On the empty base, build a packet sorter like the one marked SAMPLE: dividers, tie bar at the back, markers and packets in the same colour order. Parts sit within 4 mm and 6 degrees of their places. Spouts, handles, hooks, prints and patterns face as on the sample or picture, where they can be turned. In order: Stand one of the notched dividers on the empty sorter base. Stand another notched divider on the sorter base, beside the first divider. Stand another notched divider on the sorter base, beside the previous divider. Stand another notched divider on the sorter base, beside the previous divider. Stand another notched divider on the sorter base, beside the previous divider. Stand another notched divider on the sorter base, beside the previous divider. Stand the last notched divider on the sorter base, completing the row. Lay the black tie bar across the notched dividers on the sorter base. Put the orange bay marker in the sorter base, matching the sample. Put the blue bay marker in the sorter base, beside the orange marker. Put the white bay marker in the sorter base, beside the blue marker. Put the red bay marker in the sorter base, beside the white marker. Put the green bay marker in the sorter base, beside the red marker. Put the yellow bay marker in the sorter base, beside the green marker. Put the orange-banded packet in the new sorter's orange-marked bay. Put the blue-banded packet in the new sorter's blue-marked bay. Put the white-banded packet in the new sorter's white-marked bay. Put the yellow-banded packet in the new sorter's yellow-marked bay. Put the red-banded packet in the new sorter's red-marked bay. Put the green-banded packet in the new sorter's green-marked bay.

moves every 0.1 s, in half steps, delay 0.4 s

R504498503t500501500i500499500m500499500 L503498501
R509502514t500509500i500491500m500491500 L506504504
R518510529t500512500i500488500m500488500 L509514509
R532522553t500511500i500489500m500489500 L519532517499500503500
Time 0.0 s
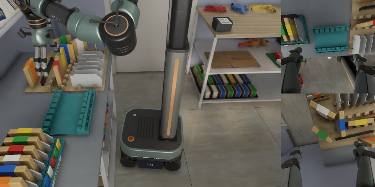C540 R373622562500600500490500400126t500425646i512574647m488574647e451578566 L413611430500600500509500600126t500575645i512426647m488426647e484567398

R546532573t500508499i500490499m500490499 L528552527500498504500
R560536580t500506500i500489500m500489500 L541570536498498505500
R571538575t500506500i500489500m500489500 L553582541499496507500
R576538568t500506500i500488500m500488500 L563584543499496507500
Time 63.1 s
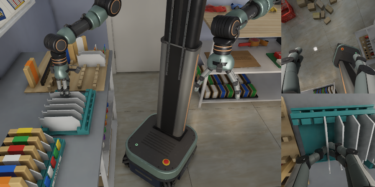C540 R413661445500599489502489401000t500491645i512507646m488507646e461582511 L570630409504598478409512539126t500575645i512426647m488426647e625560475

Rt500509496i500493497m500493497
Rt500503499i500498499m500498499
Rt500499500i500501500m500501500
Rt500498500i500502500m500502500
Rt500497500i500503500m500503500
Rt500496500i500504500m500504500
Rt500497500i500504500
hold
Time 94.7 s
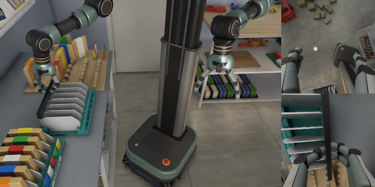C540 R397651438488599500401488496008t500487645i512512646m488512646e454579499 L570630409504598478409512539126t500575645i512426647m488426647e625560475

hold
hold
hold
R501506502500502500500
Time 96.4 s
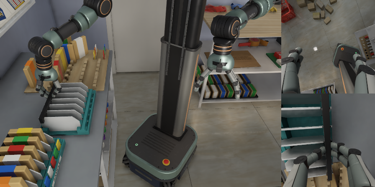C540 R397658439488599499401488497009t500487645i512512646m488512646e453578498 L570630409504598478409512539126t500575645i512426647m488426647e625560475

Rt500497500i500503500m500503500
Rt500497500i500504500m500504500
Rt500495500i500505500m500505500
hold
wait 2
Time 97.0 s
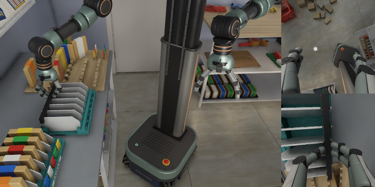C540 R397658439488599499401488497015t500484645i512515647m488515646e453578498 L570630409504598478409512539126t500575645i512426647m488426647e625560475

Ri500501500
hold
hold
R501480502
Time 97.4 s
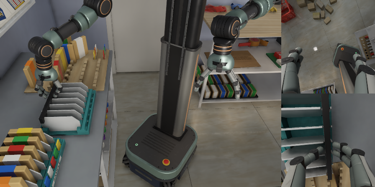C540 R397658439488599499401488497024t500479645i512520647m488519646e453578498 L570630409504598478409512539126t500575645i512426647m488426647e625560475

R500462504
R496458515
R494466529
R488476554
R485484571
R481490586
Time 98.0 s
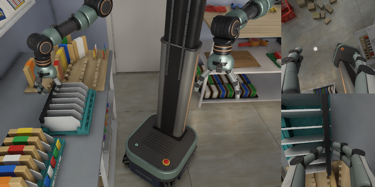C540 R397652440488599499401488497024t500479645i512520647m488520646e453579500 L570630409504598478409512539126t500575645i512426647m488426647e625560475

R482490584t500504500i500496500m500496500
R485492571t500503499i500497499m500498499
R489494547t500511496i500491497m500491497
R494496525t500502499i500498499m500498499
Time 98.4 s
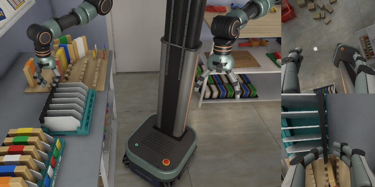C540 R393649455488599499401488497024t500479645i512520647m488519646e451580513 L570630409504598478409512539126t500575645i512426647m488426647e625560475

Rt500509497i500493498m500493498
Rt500497503i500501502m500501502
Rt500503500i500498500m500498500
Rt500495502i500503501m500504501
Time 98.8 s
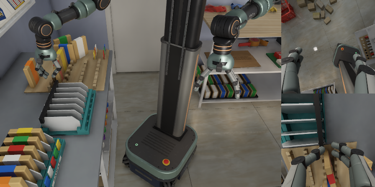C540 R391648463488599499401488497010t500486643i512514645m488514645e449578524 L570629409504598478409512539126t500575645i512426647m488426647e625560475

Rt500497501i500502501m500502501
B500503497
B502513489
B504528477
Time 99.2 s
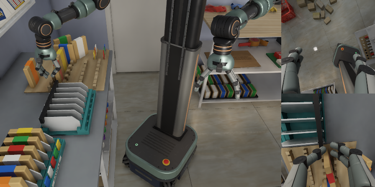C540 R391648463488599499401488497009t500487644i512513646m488513645e449578524 L570630409504598478409512539126t500575645i512426647m488426647e625560475

B507542466
B509553457
B511561451
B511562450
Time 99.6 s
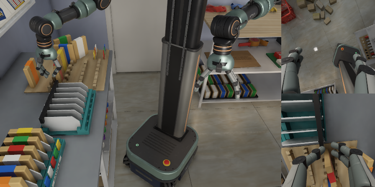C540 R393649465489599499401489500014t500484645i512515647m488515647e453578523 L570629406504597478410513542126t500575645i512426647m488426647e628560469

B511560450
B510555454
B508544463
B506532473
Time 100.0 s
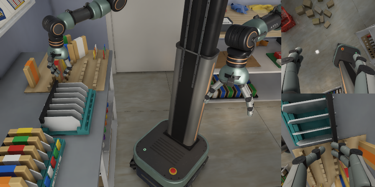C540 R410648466488599501402488515014t500484645i512515647m488515647e474578516 L576630380500598478417512555126t500575645i512426647m488426647e641560439

B503518484
hold
hold
hold
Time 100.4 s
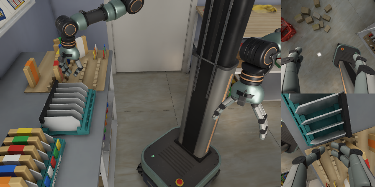C540 R419648466488599503404488524014t500484645i512515647m488515647e490578509 L576630365497598478423512562126t500575645i512426647m488426647e647560414

hold
hold
hold
hold
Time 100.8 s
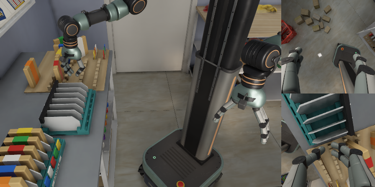C540 R419648467489599502404489525014t500484645i512515647m488515647e491578509 L575629365498597478423512563126t500575645i512426647m488426647e647560413

hold
hold
R501502526
R504506551
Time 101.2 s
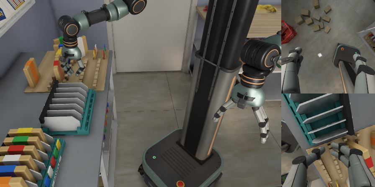C540 R420648466489599503404488525014t500484645i512515647m488515647e491578509 L576630364497598478423512563126t500575645i512426647m488426647e647560412

R507510581503500501500
R507510599
R507512609503498501500
R507514614502496499500
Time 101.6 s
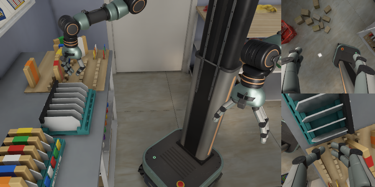C540 R420649471489599503404489525014t500484645i512515647m488515647e491577513 L575630364498598478423512563126t500575645i512426647m488426647e647560412

R507514612502494499500
R507514612503492501500
R507514612503492501500
R507514614503492501500
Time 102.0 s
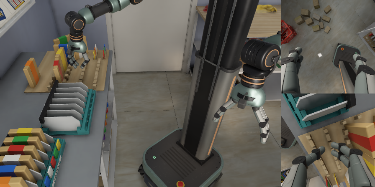C540 R421652496489599504403488523014t500484645i512515647m488515647e492570530 L576629365497598478423512563126t500575645i512426647m488426647e647560412

R507512614503490501500
R507514614503490501500
R507514609502490499500
R508514611503488501500
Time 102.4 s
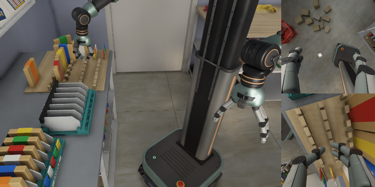C540 R422655516488599505402487518014t500484645i512515647m488515647e491559545 L575629364497598478423512563126t500575645i512426647m488426647e647560412

R508512611503486501500
R507512609503486501500
R507514607503484501500
R506516601503484501500
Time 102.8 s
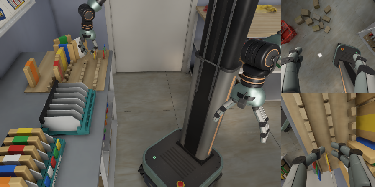C540 R424658539487599506401487510014t500484645i512515647m488515647e491550552 L575629365497598478423512563126t500575645i512426647m488426647e647560412

R505520571503488501500
R503524543503492501500
R503516516
R502504504
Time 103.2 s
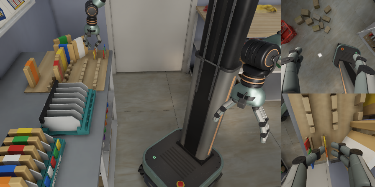C540 R425662564486599506401486498014t500484645i512515647m488515647e490548553 L576629365497598478423512563126t500575645i512426647m488426647e647560412

hold
hold
hold
hold
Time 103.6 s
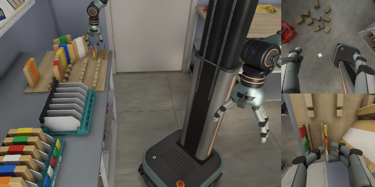C540 R425665568486599506401486495014t500484645i512515647m488515647e489552550 L575629365497598478423512563126t500575645i512426647m488426647e647560412

R501498497
R500498496
hold
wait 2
R502508499
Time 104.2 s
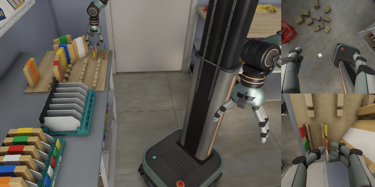C540 R425665567486599506401486495014t500484645i512515647m488515647e489552550 L575629365497598478423512563126t500575645i512426647m488426647e647560412

R504518498
R503522496
R503520496502498499500
hold
hold
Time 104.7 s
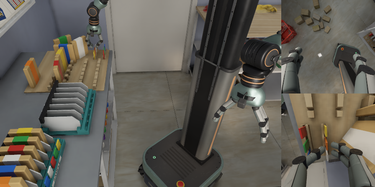C540 R425667567486599506401486495014t500484645i512515647m488515647e489554548 L576629365497597478423512563126t500575645i512426647m488426647e647560412

R502498499500500500500
Rt500504500i500496500m500496500
Ri500495500m500495500
Rt500505500i500495500m500495500
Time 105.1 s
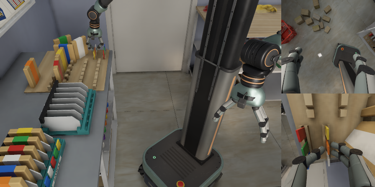C540 R426670567486599507401487494014t500484645i512515647m488515647e488557545 L575629365497598478423512563126t500575645i512426647m488426647e647560412

Rt500505500i500494500m500495500
Rt500505500i500495500m500495500
Rt500500501i500494500m500495500
Rt500503499i500497499m500498499
